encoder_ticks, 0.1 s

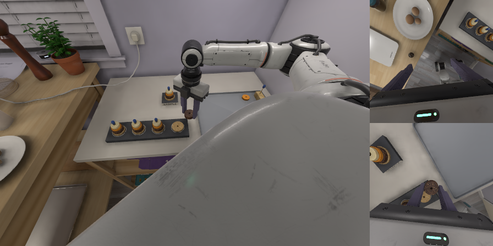R joints 71 69 -76 115 82 -90 122, 399 -326 77, 0 0 -100, -98 -22 0, 46. L joints 132 47 -110 99 119 -98 49, 428 241 317, 0 0 -100, 0 -100 0, 128. Torso joints 335. Base. Head -42 53. Camera 125 -50 516, 45 -40 -80, -67 -74 0
2852,2832,1187,3355,2983,1028,3442,46,3551,2582,799,3178,3406,937,2611,128,335,0,0,2048,1570,2651

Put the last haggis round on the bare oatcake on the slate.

2851,2757,1188,3359,2968,1012,3516,44,3551,2583,799,3178,3407,937,2611,128,335,0,0,2048,1571,2651
